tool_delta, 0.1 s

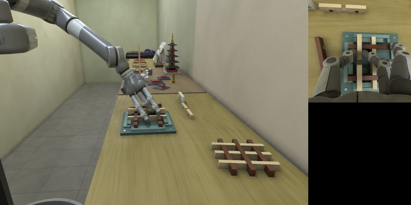R -14 323 874, 56 83 -2, 4 -6 -100, 10, tips 0 -18 175, 30 99 175, 0 15 178, -30 97 176. Camera 378, 0 32 95, 100 0 0

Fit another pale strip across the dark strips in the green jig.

R501500499501500498505t500496499i500500500m500502499r500500500
